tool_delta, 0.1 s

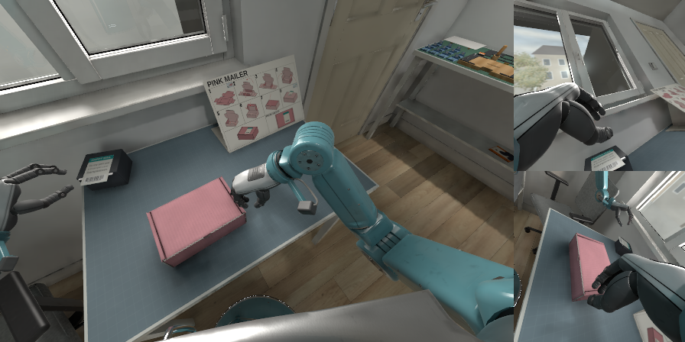R -14 420 216, 0 100 0, -99 0 14, 14, tips 15 32 125, 21 61 126, 4 61 125. L -484 387 262, 39 47 79, 14 82 -56, 26, tips 15 -26 124, 21 -67 125, 4 -67 126. Base. Camera 565, 0 80 60, 100 0 0

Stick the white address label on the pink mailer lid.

R500500500500500500499t500500500i500500500m500499500 L498503503500500500499t500500500m500500500 B500500500
